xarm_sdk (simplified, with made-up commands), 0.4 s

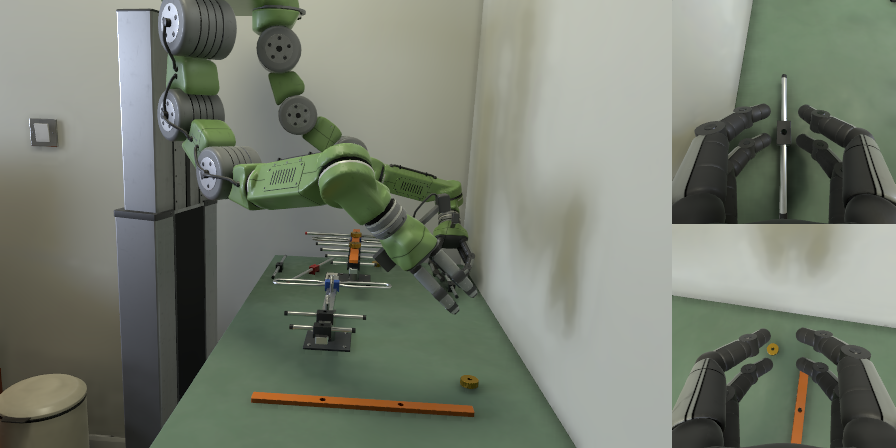R 606 -333 175, 64 30 -71, 42 -91 0, 26, tips 18 -21 147, 18 21 147, -18 21 146, -18 -21 147. L 563 221 44, 16 -68 -72, -97 -23 0, 28, tips 18 22 147, 18 -22 146, -18 -22 146, -18 22 146. Base. Camera 650 -1152 444, -28 94 -20, 96 29 4
right.set_servo_cartesian([605.7, -332.9, 175.4, -179.9, -45.2, 24.9])
right.set_gripper_position(175)
right.move_thumb(18.4, -21.2, 146.9)
right.move_index(18.4, 20.7, 146.8)
right.move_middle(-18.4, 21.3, 146.3)
right.move_ring(-18.4, -21.0, 146.5)
left.set_servo_cartesian([563.0, 221.3, 43.7, -179.8, -44.1, -76.9])
left.set_gripper_position(190)
left.move_thumb(18.4, 22.1, 146.5)
left.move_index(18.4, -22.1, 146.4)
left.move_middle(-18.4, -22.1, 146.4)
left.move_ring(-18.4, 22.2, 146.4)
base.move(0.0, 0.0, 0.0)

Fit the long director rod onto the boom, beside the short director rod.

right.set_servo_cartesian([605.4, -332.8, 175.7, -179.9, -45.2, 24.9])
right.set_gripper_position(173)
right.move_thumb(18.4, -21.3, 146.9)
right.move_index(18.4, 20.8, 146.7)
right.move_middle(-18.4, 20.6, 146.2)
right.move_ring(-18.4, -20.5, 146.4)
left.set_servo_cartesian([563.0, 219.4, 34.7, -179.6, -44.0, -77.0])
left.set_gripper_position(83)
left.move_thumb(18.4, 13.4, 146.5)
left.move_index(18.4, -13.8, 146.4)
left.move_middle(-18.4, -13.8, 146.4)
left.move_ring(-18.4, 13.8, 146.4)
base.move(0.0, -0.3, 0.0)
